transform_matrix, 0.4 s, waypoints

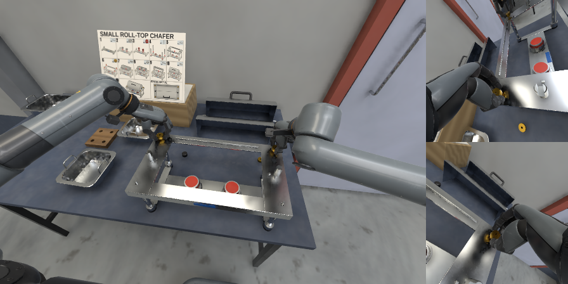R 530 -157 192, 1 0 -100, 100 0 1, 17, tips 16 31 123, 25 65 124, 6 64 124, -13 41 58. L 543 252 188, -1 3 -100, -50 86 3, 17, tips 18 -32 123, 25 -64 124, 6 -66 124, -13 -42 57. Base. Camera 128 9 603, 70 8 -71, 12 -99 0
right matrix: 0.005 1.000 0.013 0.530 1.000 -0.005 0.004 -0.157 0.004 0.013 -1.000 0.192; gripper: 0.017; thumb: 0.016 0.031 0.123; index: 0.025 0.065 0.124; middle: 0.006 0.064 0.124; ring: -0.013 0.041 0.058
left matrix: -0.864 -0.503 -0.005 0.543 -0.503 0.864 0.034 0.252 -0.013 0.033 -0.999 0.188; gripper: 0.017; thumb: 0.018 -0.032 0.123; index: 0.025 -0.064 0.124; middle: 0.006 -0.066 0.124; ring: -0.013 -0.042 0.057
base: 0.000 0.000 0.000

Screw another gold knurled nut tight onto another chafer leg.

right matrix: 0.213 0.977 0.020 0.533 0.977 -0.213 -0.005 -0.157 -0.001 0.021 -1.000 0.192; gripper: 0.020; thumb: 0.015 0.029 0.123; index: 0.025 0.067 0.125; middle: 0.006 0.066 0.124; ring: -0.013 0.040 0.059
left matrix: -0.952 -0.307 -0.006 0.543 -0.307 0.951 0.027 0.251 -0.003 0.028 -1.000 0.185; gripper: 0.020; thumb: 0.017 -0.030 0.122; index: 0.025 -0.067 0.123; middle: 0.006 -0.068 0.124; ring: -0.013 -0.041 0.058
base: 0.001 0.000 0.000
